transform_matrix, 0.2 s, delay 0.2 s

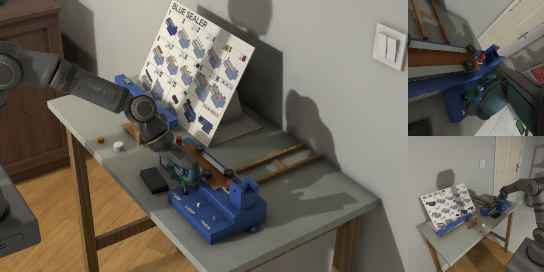R 492 -264 59, 0 0 -100, 51 -86 0, 6, tips 17 25 91, 16 50 92, 6 38 53. Base. Camera -154 -1374 1018, 45 71 -54, 84 -54 0
matrix: 0.861 0.509 -0.002 0.492 0.509 -0.861 0.000 -0.264 -0.002 -0.001 -1.000 0.059; gripper: 0.006; thumb: 0.017 0.025 0.091; index: 0.016 0.050 0.092; middle: 0.006 0.038 0.053
base: 0.000 0.000 0.000

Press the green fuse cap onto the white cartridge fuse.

matrix: 0.861 0.509 -0.001 0.492 0.509 -0.861 0.000 -0.266 -0.001 -0.001 -1.000 0.052; gripper: 0.000; thumb: 0.019 0.041 0.083; index: 0.018 0.035 0.084; middle: 0.006 0.038 0.054
